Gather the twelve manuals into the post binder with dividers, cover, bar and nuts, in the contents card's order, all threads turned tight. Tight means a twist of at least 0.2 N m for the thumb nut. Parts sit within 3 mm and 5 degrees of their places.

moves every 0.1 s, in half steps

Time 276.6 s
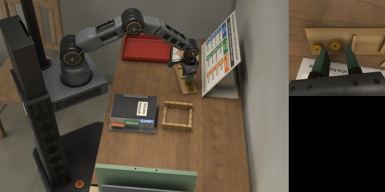C546 R555849622500600500467500594034e485753612

R502512497
R503524495
R503536495
R502538497
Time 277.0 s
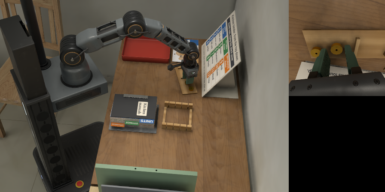C546 R555855622500600500467500594034e486756612

R499534497
R498526499500500500466
R500514500
hold
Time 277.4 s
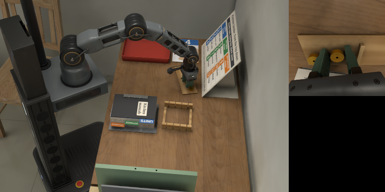C546 R555859621500600500467500594034e487760612

hold
hold
R500500500
R500498500
R500490500
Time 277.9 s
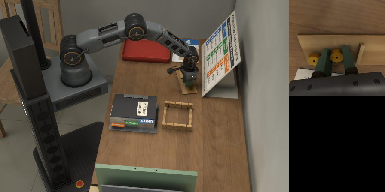C546 R555859621500600500467500594025e487760612

R500476500
R497458498500496500500
R492446495500488500500
R476452482502466501500
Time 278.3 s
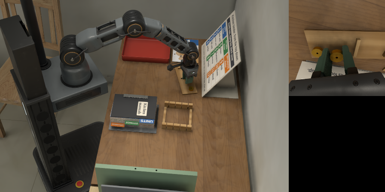C546 R555852621500600500463500593025e485754612

R458462468502446504500
R443470456502432504500
R436474452502426504500
R429476447504424505500
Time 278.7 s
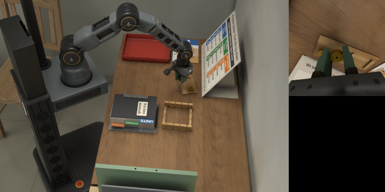C546 R544845613498600501425497567025e479742607

R428474446504424505500
R426472445502424504500
R427470448503424502500
R425470450504426500500
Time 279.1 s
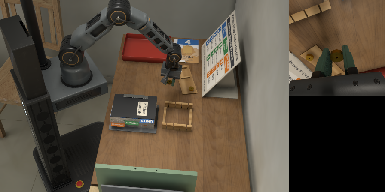C546 R528839601495600501402494516025e469730601

R428470449504426498500
R427470451502424497500
R431472453502424497500
R432480454502426494500
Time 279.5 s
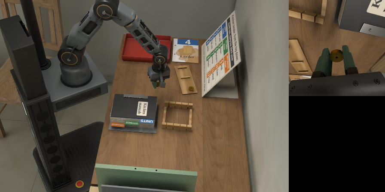C546 R513833591496600501408497462025e457720597

R434488455502430494500
R441498459500438496500
R453504470498450499500
R468506479498466499500
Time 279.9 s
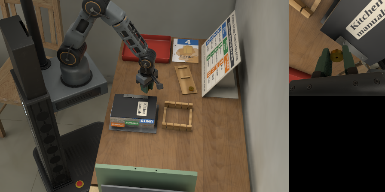C546 R500832582499600501434500425025e448716594

R480506487498480499500
R490504493
R497500498500496500500
hold
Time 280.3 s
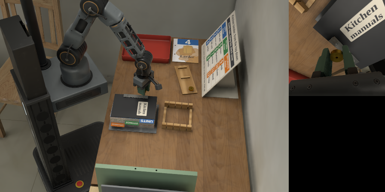C546 R497832580500600500441500419025e447715593

R500500500500500500500
hold
R500508500
R502516501
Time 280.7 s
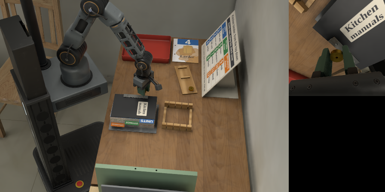C546 R497834580500600500441500419025e448715593

R502524501
R500528500
R500526500
R500518500
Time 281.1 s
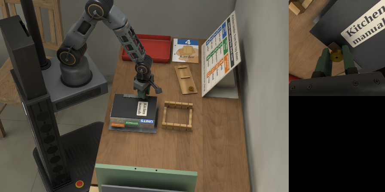C546 R497839581500600500441500419025e452718592

R500510500
R500508500
hold
hold
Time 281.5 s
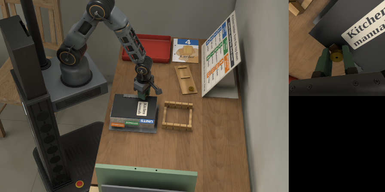C546 R498840581500600500441500419025e453719592

R500502500500548500500
R500502500500596500500
R500502500499616502500
R500502500499618502500
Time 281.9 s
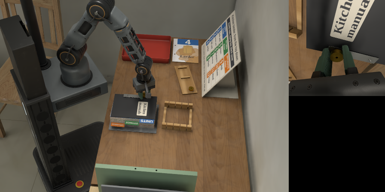C546 R498840581500600500404500473025e453719592

R500502500500620500500
R500502500500618500500
R500502500499618502500
R500502500499620502500
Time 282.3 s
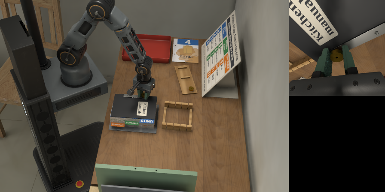C546 R498840581500600500417500555025e454719592

R500502500500620500500
R500502500500620500500
R500502500500618500500
R500502500500618500500
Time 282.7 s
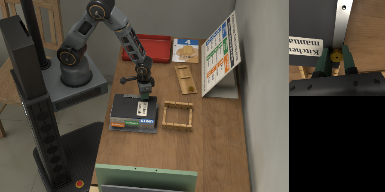C546 R498840581500600500489500599025e454719592

R500502500500618500500
R500502500500620500500
R500502500500620500500
R500502500500618500500
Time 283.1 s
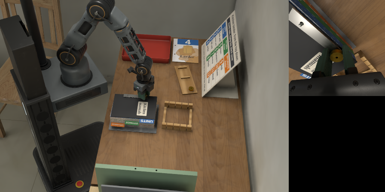C546 R498840580500600500569500572025e454719592

R500502500500618500500
R501500498500618500500
R501500498500620500500
R501500498500618500500
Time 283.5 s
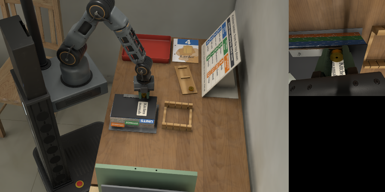C546 R498840580500600500600500494025e453719592

R501500498500618500500
R500500500499618502500
R500500500500618500500
R500500500500620500500
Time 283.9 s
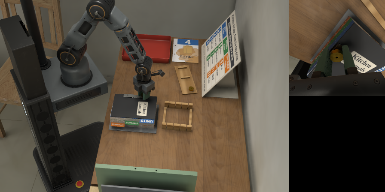C546 R498840580500600500560500420025e453719592

R500500500500618500500
R500500500500610500500
R500500500500570500500
hold
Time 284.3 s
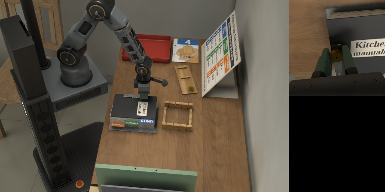C546 R498840581500600500500500400025e453719592

hold
hold
R501500498500500500510
R501500498500500500509
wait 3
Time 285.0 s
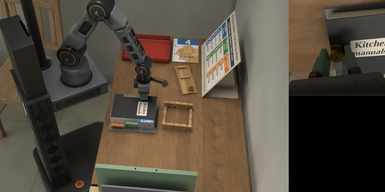C546 R498840580500600500500500400034e454719592

hold
R499502502500474500500
R499502502500426500500
R502502501502392501500
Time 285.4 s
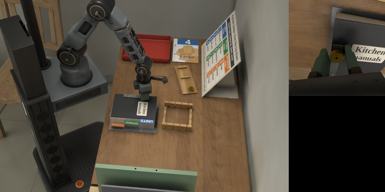C546 R498841581500600500534500406034e454719592

R502502501502380501500
R500500500500380500500
R500500500501380498500
R500500500501378498500
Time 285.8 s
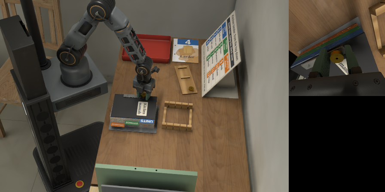C546 R498841581500600500594500467034e454719592

R500500500500380500500
R500498500500380500500
R500500500500380500500
R501500498500380500500
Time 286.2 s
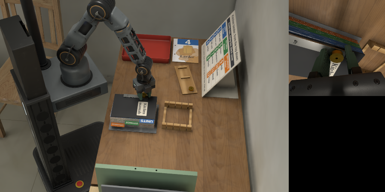C546 R498841581500600500585500553034e454719592

R500500500500378500500
R500500500500378500500
R500500500500380500500
R500500500502380501500
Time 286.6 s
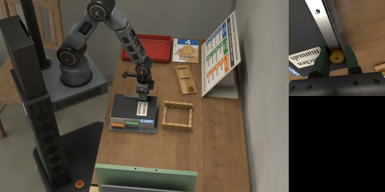C546 R498841581500600500512500599034e454719592

R500500500502378501500
R500500500500378500500
R500500500501380498500
R500500500501380498500
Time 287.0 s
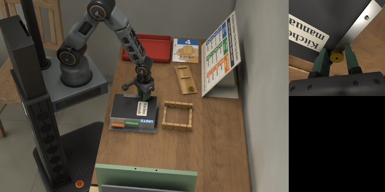C546 R498841581500600500430500571034e454719592

R500500500500378500500
R500500500500380500500
R500500500500380500500
R500500500500380500500
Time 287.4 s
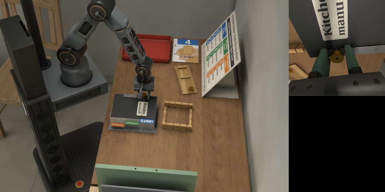C546 R498841580500600500400500491034e454719592

R500500500500380500500
R500500500501380498500
R500500500501380498500
R500500500500406500466
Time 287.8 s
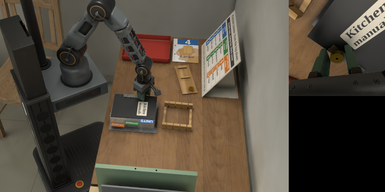C546 R498841581500600500443500418034e454719592

R500500500500452500500
hold
hold
hold
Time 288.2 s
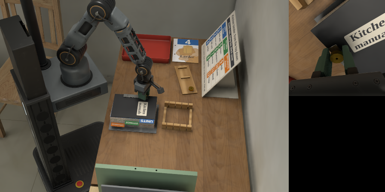C546 R498841581500600500453500412025e454719592

hold
R500498500500526500500
R500498500500574500500
R500500500500608500500
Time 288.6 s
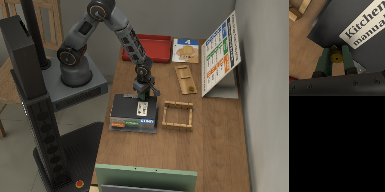C546 R498841581500600500426500433024e454719592

R500500500499620502500
R500500500499622502500
R500498500499620502500
R500498500499622502500
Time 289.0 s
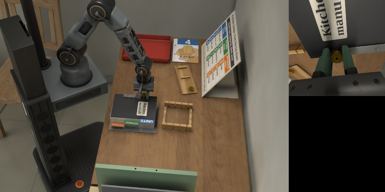C546 R498841581500600500401500516024e454719592

R500498500499620502500
R500498500499622502500
R500498500500620500500
R500498500500620500500
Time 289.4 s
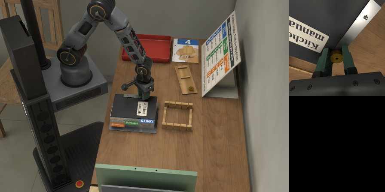C546 R498841581500600500450500587024e454719592

R500498500500622500500
R500498500500622500500
R500498500500620500500
R500498500500620500500
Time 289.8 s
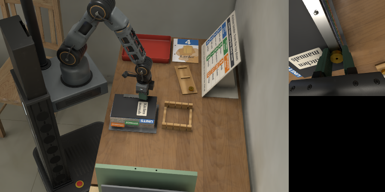C546 R498841581500600500537500593024e454719592

R500498500500620500500
R500498500500620500500
R500498500500622500500
R500498500500622500500
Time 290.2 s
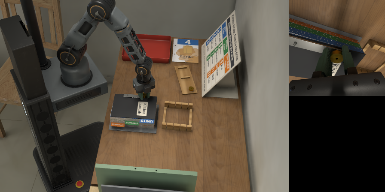C546 R498841581500600500595500530024e454719592

R500498500500620500500
R500498500500622500500
R500498500500622500500
R500498500500622500500
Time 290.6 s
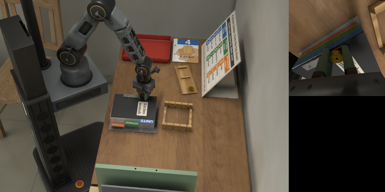C546 R498841581500600500583499445024e454719592

R500498500502620501500
R500498500502622501500
R500498500499620502500
R500498500499592502500
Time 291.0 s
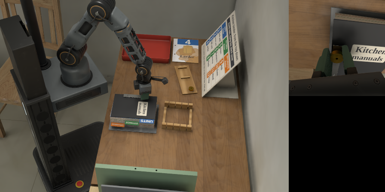C546 R498841581500600500511500401024e454719592

R500498500500546500500
R500498500500514500500
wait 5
R500496500
hold
hold
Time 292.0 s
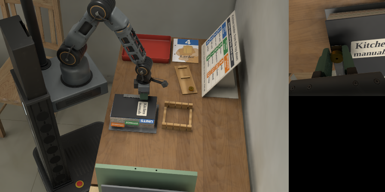C546 R498841581500600500499500400024e454719592

R500496500500500500510
hold
hold
hold
hold
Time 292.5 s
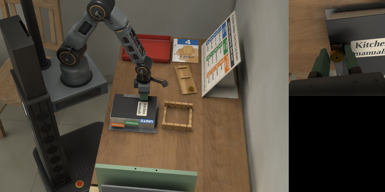C546 R498840581500600500499500400034e454719592

hold
R498500499500472500500
R500500500500426500500
R500500500500392500500
